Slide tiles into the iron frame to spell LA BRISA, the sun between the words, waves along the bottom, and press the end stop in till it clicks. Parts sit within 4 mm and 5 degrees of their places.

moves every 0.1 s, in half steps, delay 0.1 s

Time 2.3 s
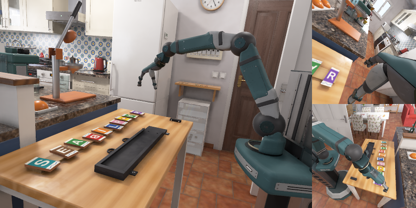C514 R490540522500600500419500559096t515488623i521606624m504606625e586479456

hold
Rm500498500
Ri498500500m500481499
Ri496500500m500456485
Ri495500500m501444462
Rm502457456
Ri498500500m502480467
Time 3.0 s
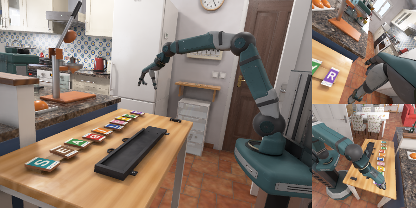C514 R490540522500600500419500559077t515488623i517605624m505554601e586479456

Rm501495486
Rm501498493
Rt500501500i499499500m500500495
R496504489500498500500t500504501i499496501
R490510471500496500500t500505501
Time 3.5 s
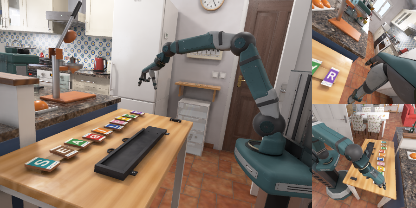C514 R490540522500600500419500559070t515489623i515604624m506543575e586479456

R480516449498494502500t500507502i500493502
R471522426498490502500t500516503i500484503m500500498
R465528413498488502500t500508502i500492502m500500499
R464530409497488504500t500514502i500486502m500500497
R464530407497488504500t500520500i501481500m500500497
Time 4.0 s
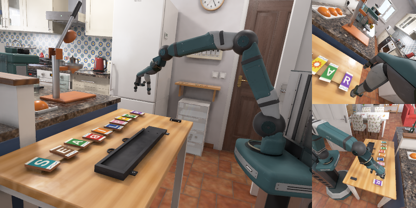C514 R483546505499600498415500552051t515502626i515591627m506544573e586478452

R464530407496486501500t500520500i501480500m500500497
R464530407496486501500t501515499i501486499m500500497
R463530406496486501500t500478498i499524498m500499503
R463530404496488501500i499527498
R463530404495488503500m500500505
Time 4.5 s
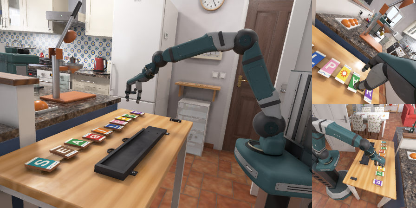C514 R474554480498600495409500541037t515511627i515584628m506543571e584478446

R464530407495486503500m500501502
R464530407496486501500t500497499
R466532409496488501500
R466532411496488501500
R473530427498490502500
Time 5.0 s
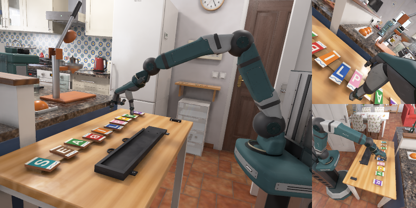C514 R465562456497600491405500530061t515495625i515598626m506544574e577480441

R480528449498494502500
R492520472
R497508487
hold
hold
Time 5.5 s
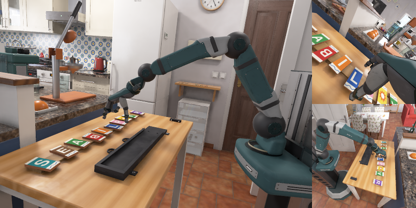C514 R461567447497599490403500526061t515495624i515598626m506544574e573482439

R500502498
R499516496500498500500
R497530493
R497538493
R499534494
R501520496
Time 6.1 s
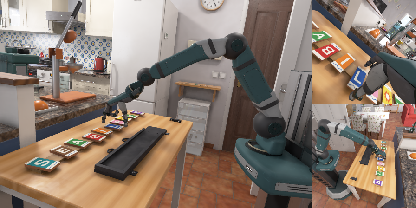C514 R461573446498599490403500525061t515495624i515598626m506544574e571484438

R500506500
hold
hold
Rt500506500i500495500
Rt500512500i500489500
Rt500512500i500489500
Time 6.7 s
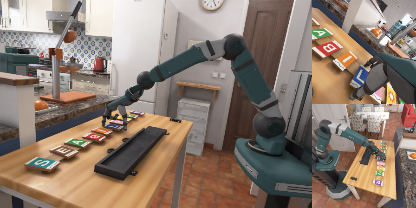C514 R461575445497599490403500525057t515498625i515595626m506544574e570484438

Rt500511500i500490500
Rt500501500i500499500
Rt500504500i500495500m500500498
Rt500509501i501491501m500500497
Ri501490501m500500497
R500496500t500512500i501489500m500500497
R500478500m500500497
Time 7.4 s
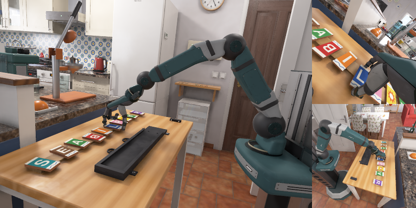C514 R461575445497599490403500525048t515504625i515590626m506544572e570484438

R506456501m500500497
R536450505m500500497
R568456508500502500500
R591472513500504500500t501511500m500500497
R603490516500504500500
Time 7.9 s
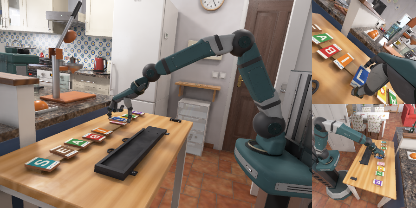C514 R468566446497599490403500526047t515505624i515590625m506544567e579479438

R607500514500504498500m500500497
R609502515500506498500
R607504516500506498500
R601510517500506498500m500501498
R571524513
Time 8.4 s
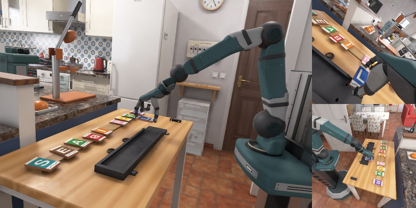C514 R497565450496599491405499531047t515504625i515589625m506544564e603471436

R538532506501502496500
R513524505
hold
hold
R500500500
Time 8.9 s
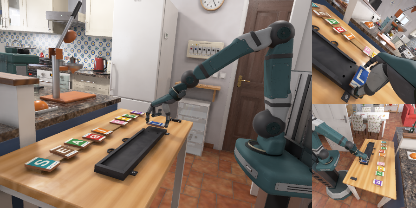C514 R507570452497600491406500533048t515504625i515589625m506545562e609470435

R500502500
R500508500
R500516502
R498520502
R498520500
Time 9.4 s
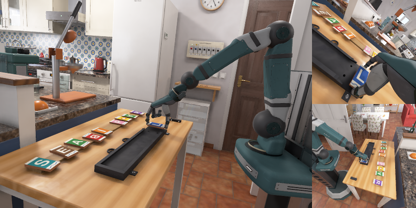C514 R507572452497600491406500533048t515504625i515589625m506545562e608470435

R496512489498500502500
R492504478
R491502474496500501500
R491502476496500501500
R495502485498500502500
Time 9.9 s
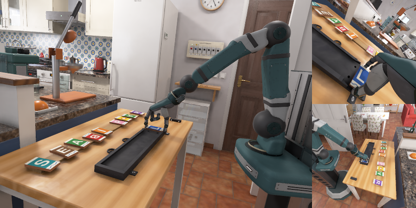C514 R505575449496599489406500533048t515504624i515589625m506545562e605470435

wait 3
Rt501506500i500495500
Rt501500500i500499500
Rt500498500i500502500
Rt500496500i500504500
R500500500t500491500i500509500m500499503
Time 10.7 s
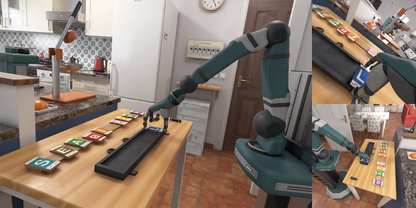C514 R505575447496599488405500533050t515503624i515591625m506545562e605470435

Rt500490500i500509500m500499507
Rt500492500m500499509
Rt500499500i501500500m500499507
R500490500t500502500i500498500m500500505
R500472500i500498500m500500503
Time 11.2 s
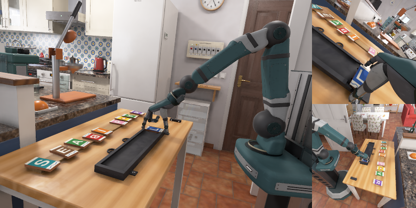C514 R505575447496599488405500533063t515493625i515600625m506543571e605470435

R489458512502500500500
R475452533504500499500
R458464554509500498500
R446484570511498498500
R440496579511498496500
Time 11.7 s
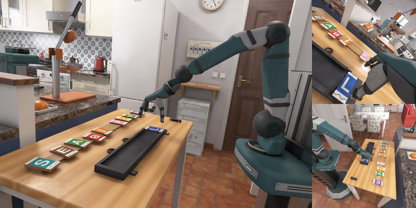C514 R498565455497600492405499532061t515495624i515598625m506543574e605470436

R442500582511498496500
R442500582513496499500
R442500582513496499500
R442502582511496496500
R444502580511494496500
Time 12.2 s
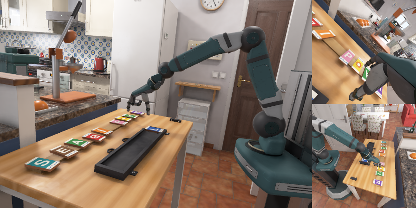C514 R482565476501600502404500529061t515495624i515598625m506543574e588475443

R453508568511494498500
R468514546
R484514525504498501500
R496508511
hold
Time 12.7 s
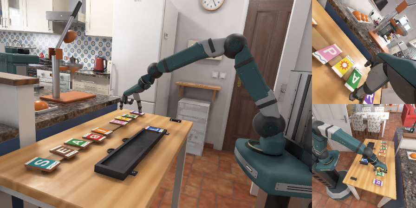C514 R472567489503600509403500526061t515495624i515598625m506543574e576482450

R500500500
hold
R500508498
R500524498
R498534498
R499536496
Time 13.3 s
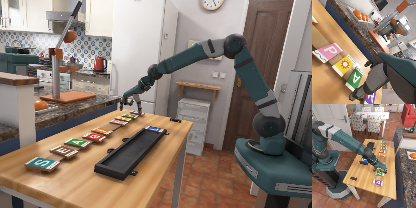C514 R472570489502600509403500526061t515495624i515598625m506543574e575483450

R501528496
hold
R500502500
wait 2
Rt500512500i500487500
hold
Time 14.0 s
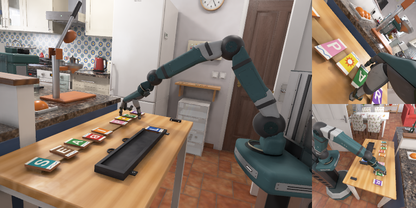C514 R472575489502600509403500526061t515495624i515598625m506543574e574484451

Rt500511500i500488500
Rt500499500i500499500
Rt500503501i500496501
Rt500508501i500492501m500500497
Rt500511500i500490500
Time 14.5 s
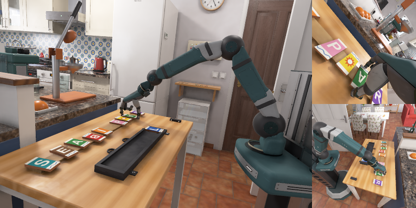C514 R472575489502600509403500526050t515502625i515589625m506543574e574484451

Ri501490500m500500497
R500490500m500500497
R500470500m500500497
R500442498501496496500m500500497
R503418495504490491500
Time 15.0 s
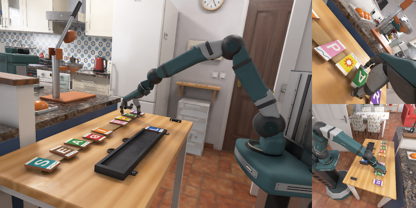C514 R472573489502600509403500526048t515503624i515588626m506543569e575483450

R509426486510474482500m500500497
R517460477516454471500
R523490470518442461500
R523502468517436459500t501510501i500491500m500501498
R525504467516434463500
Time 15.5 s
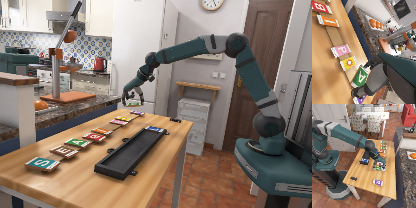C514 R476559485518596523402519496048t515503624i516588626m506543565e576482448

R527504469512432464500
R527504467510430463500m500501498
R527506469505430464500
R531504470503430466500
R533504470501430467500
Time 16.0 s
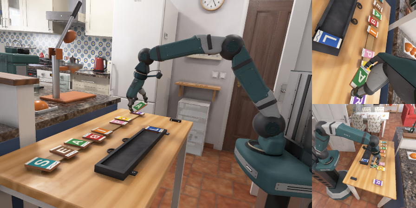C514 R484559477524584549434551445049t516503625i515588626m506545563e572484446

R533504470497428467500
R531504470494428468500
R532504472490430469500
R534502474486430468500
R532502476484430470500
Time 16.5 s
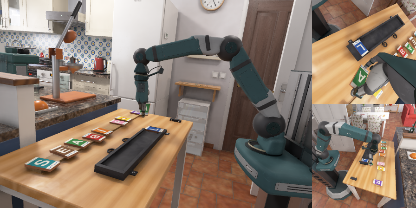C514 R492560470511580559498559419049t516503625i515588626m506545562e569485444

R532502476480430471500
R534500476476432470500
R532500476471432471500
R531500478469434473500
R531502478465438472500
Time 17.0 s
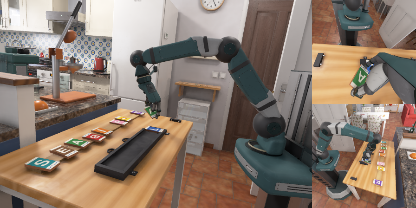C514 R500560462498590544563535431049t516503625i515588626m506545562e567487442

R529512480463442474500
R524530483464448476500
R517542487473464482500t499509500
R508546493488484491500
R502536498496496497500
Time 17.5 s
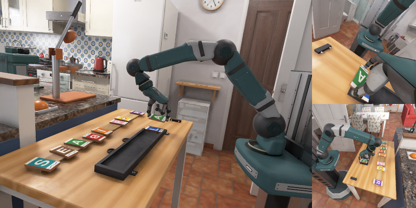C514 R508566456504599514594501465049t516503625i515588626m506545562e562490442

hold
hold
hold
R500500500
R500502500
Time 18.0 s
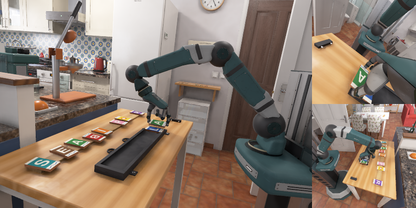C514 R508570456505599513594499467049t514503625i515588626m506545562e561492442

R500508500
R502516500
R502520500
R500518498
R496512489502500500500
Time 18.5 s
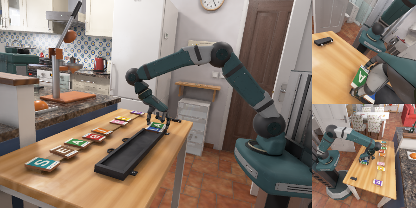C514 R508574456505599513594499467049t514503625i515588626m506545562e560492442

R491506476504500499500
R487502465507500497500
R486502460509500498500
R487502465507500497500
R491502474505500497500
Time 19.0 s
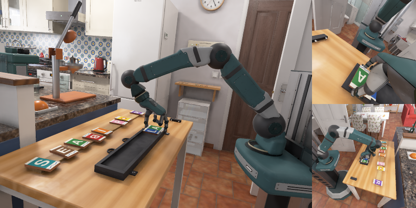C514 R506575448506598518595500467049t515503625i515588625m506545562e558494438

R495504487502500498500
hold
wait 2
Rt500505500i500495500
Rt500499500i500499500
Rt500498500i500502500
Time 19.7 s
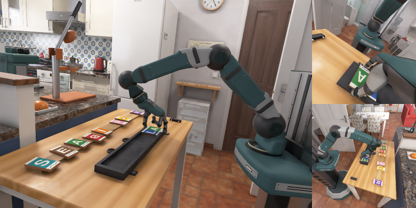C514 R505575446507598520595500468049t516503624i515589625m506545562e557495436

Rt500496500i500504500
Rt500492500i500510500m500499503
Rt499491500i500511500m500499506
Rt499492499m500500507
R500498500t499499500i500501500m500500506
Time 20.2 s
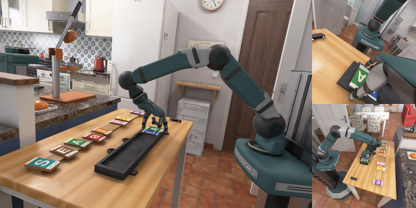C514 R505575446507598520595500468065t515493624i515600625m506544566e557495436

R500486500t500503500i500497500m500500506
R500468500m500499505
R498446502504504503500
R495424505509512506500
R488430510520526512500
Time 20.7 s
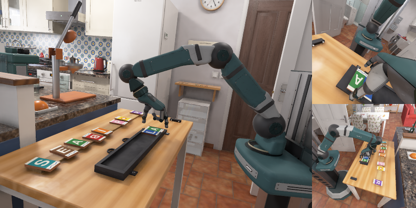C514 R504566446506597522594502465061t515495624i515598625m506543574e558493436

R479464514530544521500
R470490518535558526500
R467502520535564530500
R467504520533564529500
R467504522529566529500
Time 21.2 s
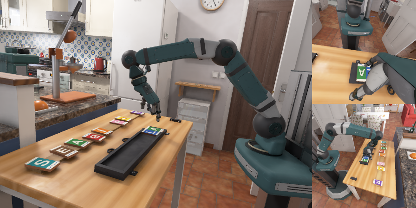C514 R497559451503588547565535432061t515495624i515598625m506543574e562490437

R466504524524568530500
R466502524520568531500
R466500524516568530500
R466502526514570530500
R468502528510572531500
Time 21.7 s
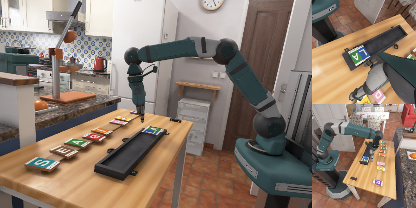C514 R488559458516579559501559419061t515495624i515598625m506543574e564489440

R468502526508572530500
R468500526504570531500
R468500528501570533500
R470498528497570532500
R471500531493570531500
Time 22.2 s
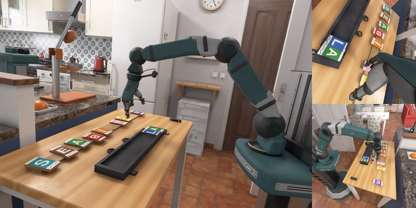C514 R480560465529584546436553444061t515495624i515598625m506543574e566487443

R471500531491570533500
R473498531488568536500
R473500529486566538500
R475500530482566537500
R477506530480564537500
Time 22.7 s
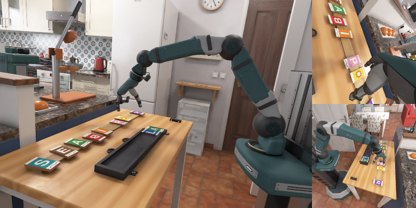C514 R472560472521596518403523495061t515495624i515598625m506543574e571484445

R477514530478560538500
R483524523481548533500
R491536512490526518500
R499534506496510507500
R502520502
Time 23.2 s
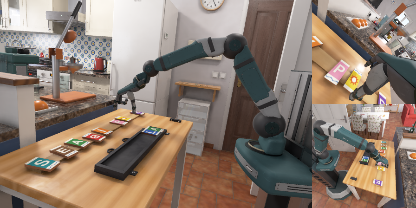C514 R466566476499600497406500533061t515495624i515598625m506543574e574483447

hold
R500500500
hold
R500508500
R498524498
R499536496500498500500
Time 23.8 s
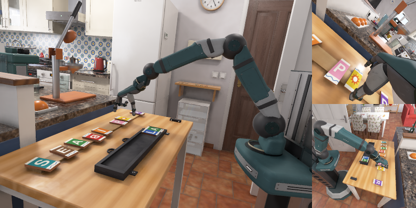C514 R466568476499600497406500534061t515495624i515598625m506543574e574483447

R499536496
R501526496
R500512498
R500504500
hold
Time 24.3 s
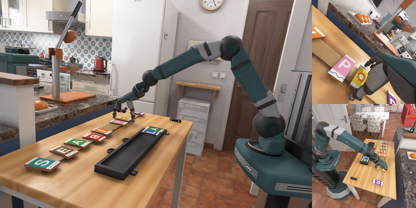C514 R466575476499600497406500533061t515495624i515598625m506543574e571485447

hold
Rt500512500i500487500
hold
Rt500511500i500488500
Rt500499500i500499500
Rt500504501i500496501m500500499
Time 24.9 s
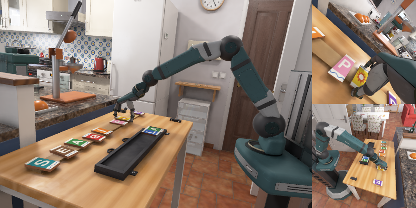C514 R466576476499600497406500533050t515502624i515589625m506543574e571485448

Rt500509501i500492501m500500497
Rt501512500i501490500
Rm500500497
R500488500t500510500m500500497
R500466500m500500497
R502440498503496496500m500500497
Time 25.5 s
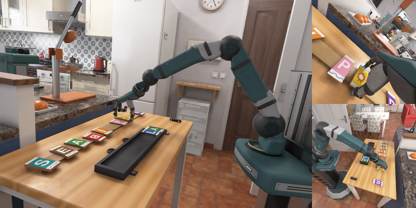C514 R466574476499600497406500533048t515503624i516589625m506544570e571485447

R505418495506488491500
R511428488512472480500m500500497
R520462482521452470500
R525490479524438464500
R527500477522434462500m500500497
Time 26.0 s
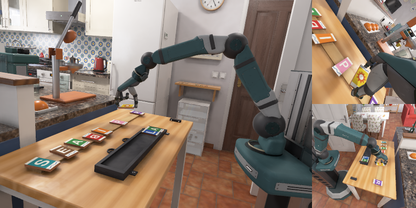C514 R470559473515598511401514507048t515503624i516589625m506544566e574482446

R529504478518432461500
R531506478516430463500
R532506476513428466500t501510500m500501499
R534504476509428465500
R533504478505426466500
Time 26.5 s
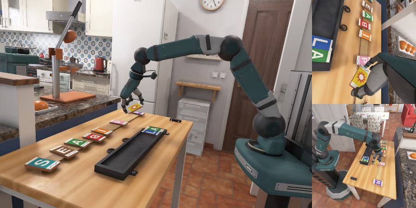C514 R479559469527586542425547453048t515503624i516589625m506544563e570485444

R533506480503426468500
R537506481499426467500
R537504481494426468500
R537502481492426470500
R538502484488428469500
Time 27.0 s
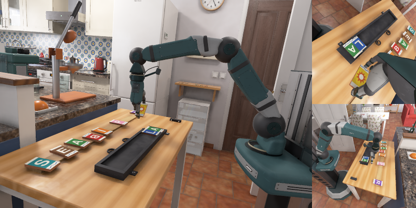C514 R488560464515580558488560421048t515504624i516589625m506545563e567487442

R540502484484428470500
R538502485480428469500
R538502485476428470500
R537502487471430471500
R537500489467434471500
